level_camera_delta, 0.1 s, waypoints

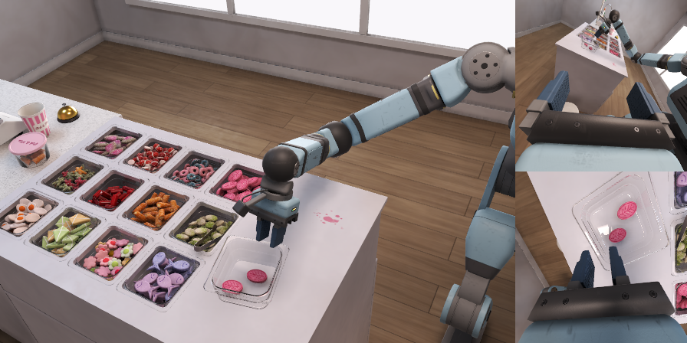R -37 817 764, -20 93 -31, -81 3 59, 27. L 599 694 445, -89 7 45, 42 -25 87, 94. Camera 966, -5 63 77, 100 8 0

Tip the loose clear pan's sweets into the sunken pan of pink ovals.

R503502493502493503531 L500500500
